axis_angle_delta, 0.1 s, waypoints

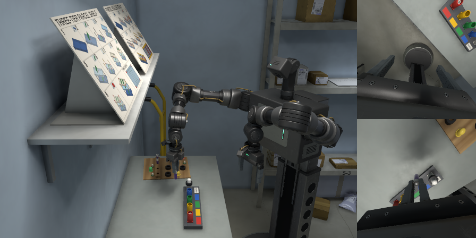R 545 -254 169, 0 0 -100, -86 -50 0, 13. L 369 118 286, 0 0 -100, 0 -100 0, 110. Base. Camera 1267 1041 1060, -46 -80 -37, -87 50 -1

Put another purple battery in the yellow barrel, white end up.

right position: 0.7 5.8 0.2; rotation: 0.53 -0.13 0.84 0.8; gripper: 0.9
left position: 0.0 -0.1 0.1
base: 0.0 0.0 -0.1
